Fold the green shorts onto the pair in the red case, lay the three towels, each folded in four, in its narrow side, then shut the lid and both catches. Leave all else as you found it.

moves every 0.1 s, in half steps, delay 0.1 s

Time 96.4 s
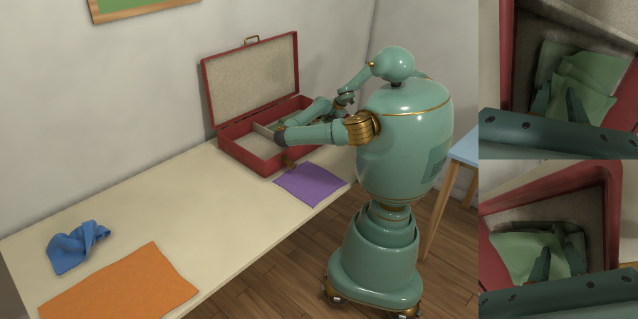C535 R609742679473591531560541431028e680663697 L574742649473591531441459569028e540702580

R513466485 L513466485498500498500
R511460487 L513462487
R511456489498502498500 L509456486
R508450492496502496504e512464495 L505450488496500498504
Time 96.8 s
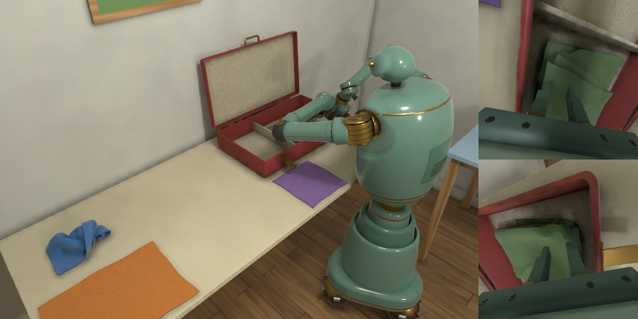C535 R611734676474592530560540430028e682659697 L577734646474592530440460570028e538696581

R506444500494500494500e514462493 L496446492494500496500
R506438506492500494505e520464493 L489442489492500494505e496474500
R507438510492500494500 L481438485490500492500e485454487
R511436517492500494504 L473436483490500492505e479436479
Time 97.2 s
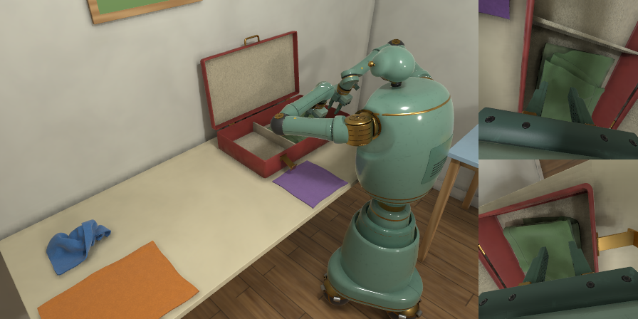C535 R613722676478594526561534429037e686651695 L576722643478594526439466572036e536687581

R515434523492500494500 L467434480492498494500e481442473
R517436525492500494504 L463436480492500494503e484452469
R519438529492500494500 L457436480492500494500e486454469
R516442531494500494503 L455440480492500496504e488460469
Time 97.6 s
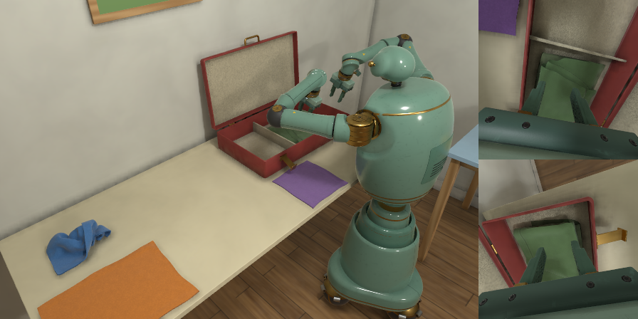C535 R616707681483596520563526427045e693645694 L568707639483596521437473573044e532675576

R514444531494502494500 L455446482492500496500
R515450529494502494500 L459450486494498496500
R513458527496500496500 L461456488496498498500
R509470520498500498500 L470468491496500498500
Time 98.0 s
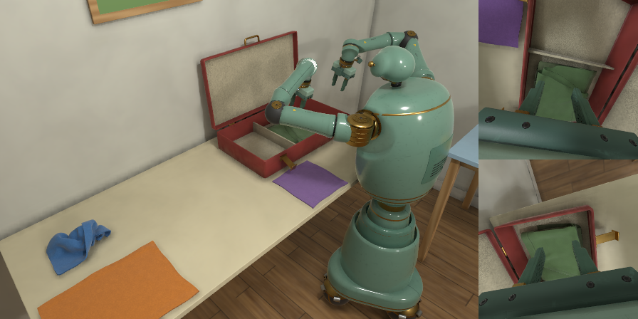C535 R619695688487598515564520426048e698641692 L558696635487598516436479574048e530667569

R504486508
R500498502500500500503 L498498500500500500503
R500500500
hold
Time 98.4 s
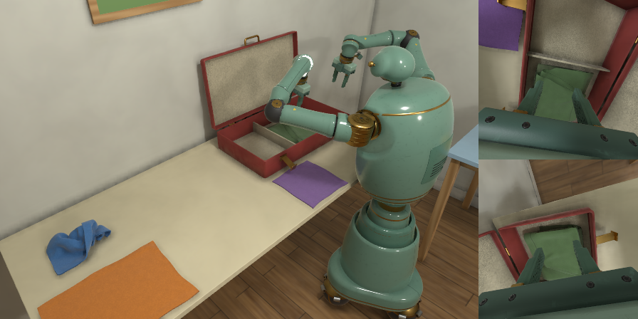C535 R620693690487598514564519426051e699639691 L555693635488598515436480574051e529664567

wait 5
L500500500
hold
hold
hold
hold
B500503500
B499506500
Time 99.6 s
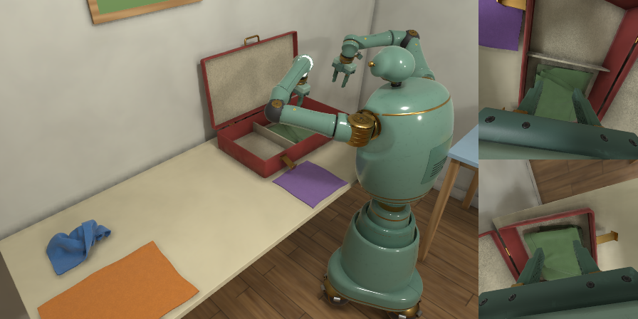C535 R620693690487598515564520426051e699639691 L555693635488598515436480574051e529664567

B498508500
B498511500
B497514500
B497517500
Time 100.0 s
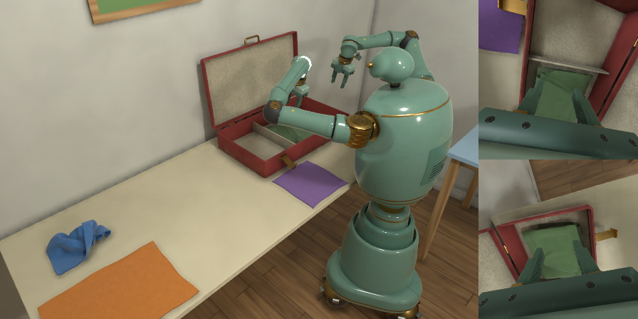C535 R618693687487598515564520426051e697639688 L553693632487598515436480574051e527664564

B497520500
B496523500
L500500498 B495525500
B495528500
